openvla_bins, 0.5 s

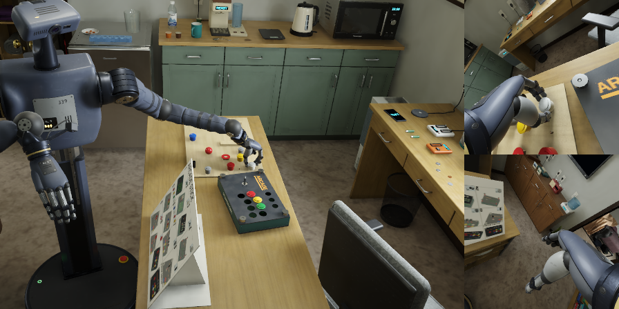R -452 132 1151, -7 83 55, 63 46 -62, 96, tips 15 -12 123, 21 106 124, 4 106 125, -13 107 122, -28 104 102. L 88 39 1924, -7 83 56, -89 21 -42, 30, tips 15 -23 125, 24 -69 125, 6 -67 126, -10 -40 66, -21 -39 59. Base. Camera 1130, 7 -83 -55

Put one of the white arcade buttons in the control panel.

128 128 128 128 128 128 255 128 128 128 128 128 128 128 128 128 128 128 128 128 128 128 131 111 107 128 130 128 34 129 120 125 127 133 126 128 133 125 128 128 125 129 127 125 128 128 128
